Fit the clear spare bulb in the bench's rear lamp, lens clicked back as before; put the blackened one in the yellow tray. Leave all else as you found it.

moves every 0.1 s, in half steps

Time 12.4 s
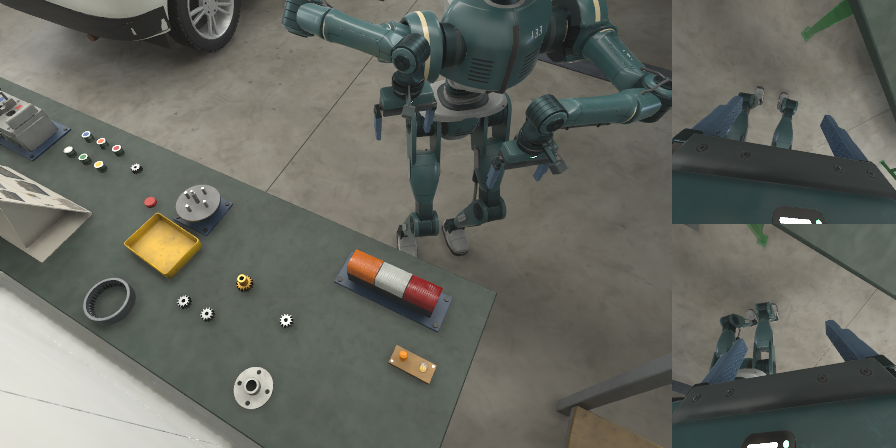C557 R529678430500600500401500485110e472627479 L598701408500600499401500484110e668661433

hold
B503499498
B509495494
B519490488
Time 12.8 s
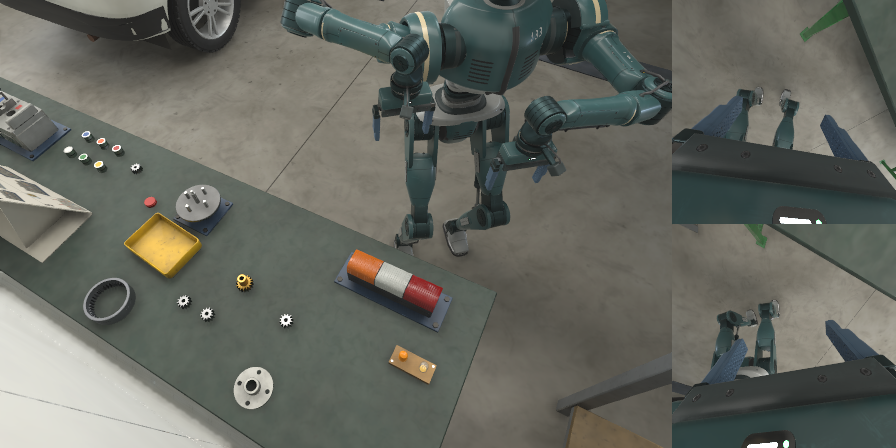C557 R528678429500600500401499486110e471627478 L596701406499600499401499486110e667661430

B528484482
B536480477
B543476472
B549473469
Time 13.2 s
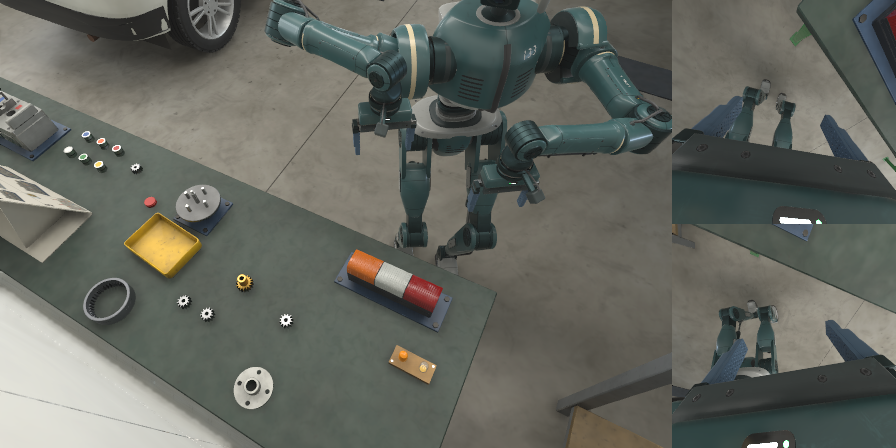C557 R514678416500600500400500494110e463627471 L580701388499600499400499493110e655661409

B553470466
B555468464
B556468463
B556468463
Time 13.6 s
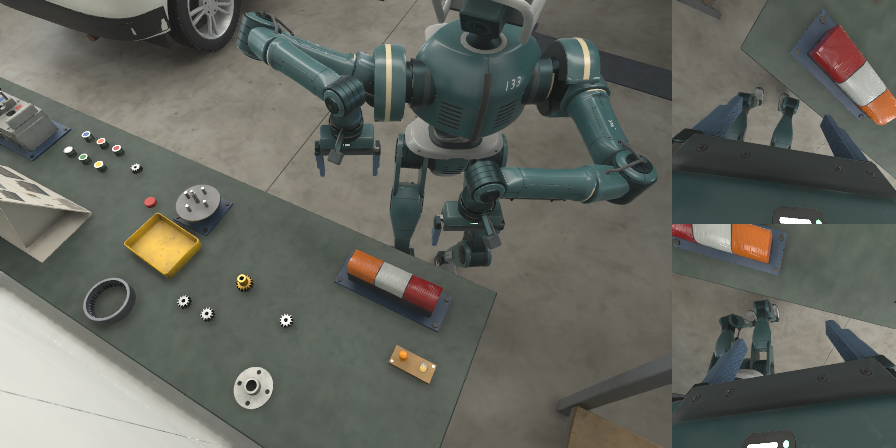C557 R493678399500600500400500505110e449627459 L555701363500600500400500505110e632661377

B554469464
B551471467
B547474470
B540478474
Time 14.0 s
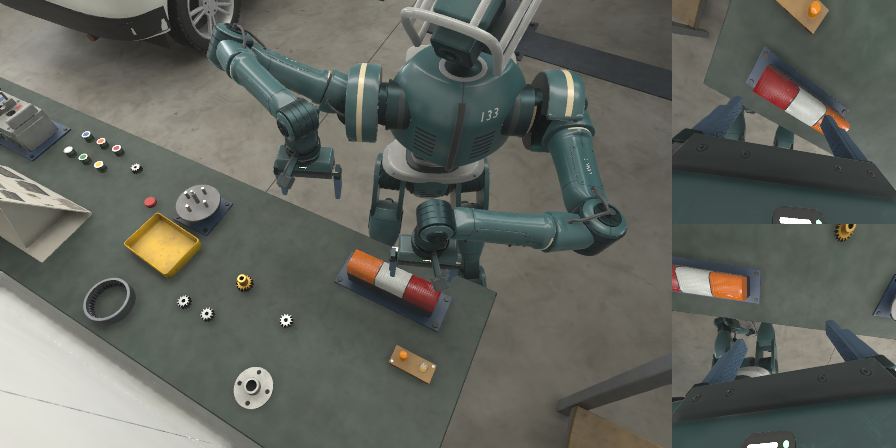C557 R472678386500600500401500515110e434627450 L531701344500600500401500515110e608661349

B533482478
B525486483
B516491489
B507496495
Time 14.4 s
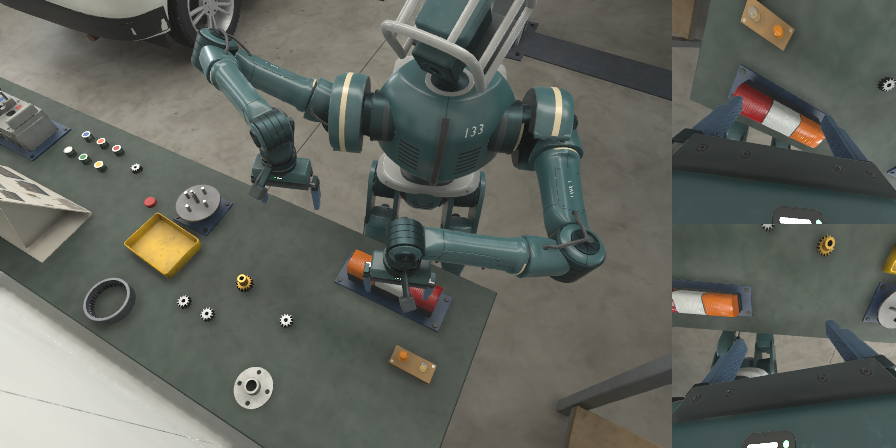C557 R463678381500600500402500519110e426627447 L519701337500600500402500519110e594661336

hold
hold
hold
hold
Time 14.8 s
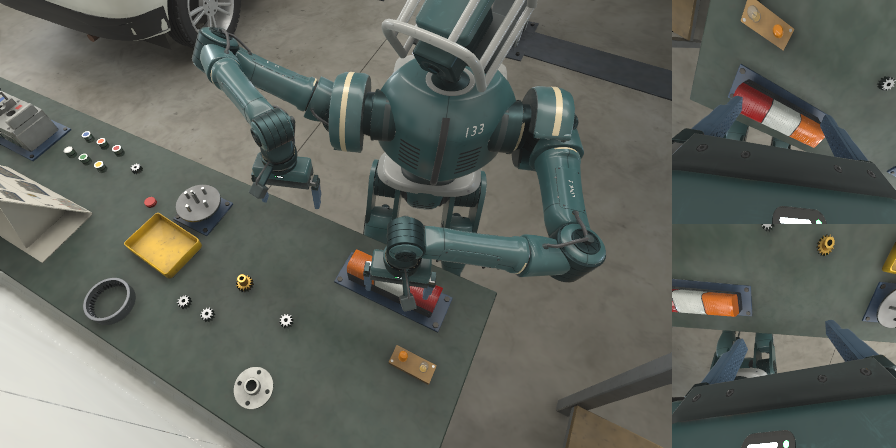C557 R463678381500600500402500519110e426627447 L520701337499600500402500519110e594661336

hold
hold
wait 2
R496500500500502500500
R491502500498504499500
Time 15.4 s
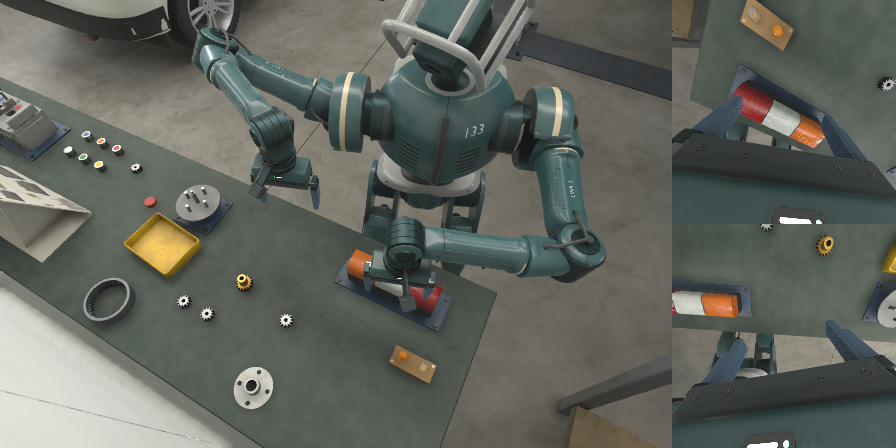C557 R462678381500600500402500520110e426628447 L520701337499600500402499519110e594661336

R487504499497506496500e495514513
R484504500497508496500e496514516
R481506501496510495500e495522518
R478510499497510494500e492528518
